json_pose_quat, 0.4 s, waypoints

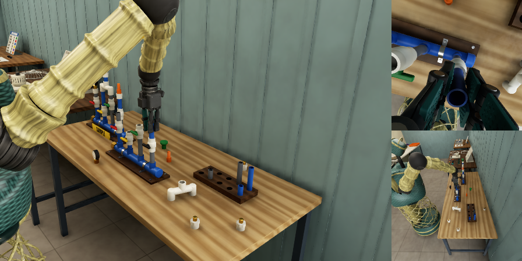R 649 -152 228, 2 0 -100, -17 -99 0, 19. Base. Camera -258 -1084 720, 74 57 -36, 62 -78 3
{"arm": {"position": [0.649, -0.152, 0.228], "rotation": [0.000, -0.996, 0.085, -0.009], "gripper": 0.019}, "base": [0.000, 0.000, 0.000]}

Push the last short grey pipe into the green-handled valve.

{"arm": {"position": [0.650, -0.153, 0.227], "gripper": 0.037}}
